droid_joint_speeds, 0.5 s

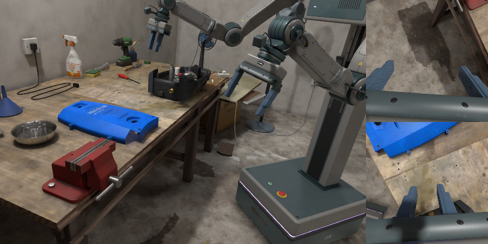R joints 41 19 71 19 -98 -32, 735 -416 888, 27 2 -96, 43 -90 10, 32. L joints 24 0 97 0 -94 -165, 671 238 856, 44 0 -90, 23 -97 11, 110. Torso joints 745. Camera 1095 790 1087, -37 -83 -41, -92 38 8

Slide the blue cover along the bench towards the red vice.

[0.55, -0.29, -0.87, -0.25, 0.01, -0.50, 0.70, 0.00, 0.00, 0.01, 0.00, 0.00, 0.00, 0.00, 0.000]
